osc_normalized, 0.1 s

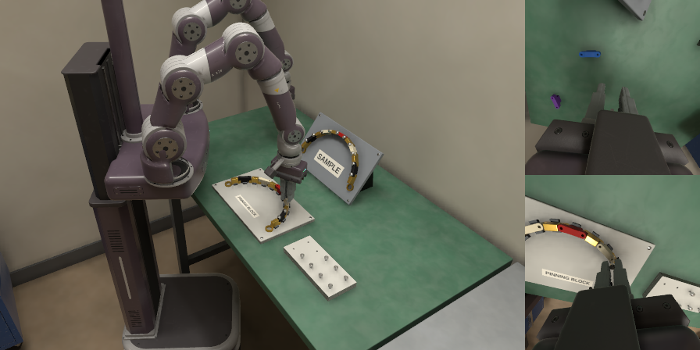R 388 -121 919, 0 0 -100, 86 -51 0, 10. L 393 286 955, 0 0 -100, -80 -60 0, 26. Base. Camera 267 -1169 1753, 4 81 -59, 100 -4 1

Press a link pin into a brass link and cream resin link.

[0.005, 0.001, -0.015, 0.000, 0.000, 0.000, 1.00, 0.000, 0.000, 0.000, 0.000, 0.000, 0.000, 0.44, 0.000, 0.000, 0.000]
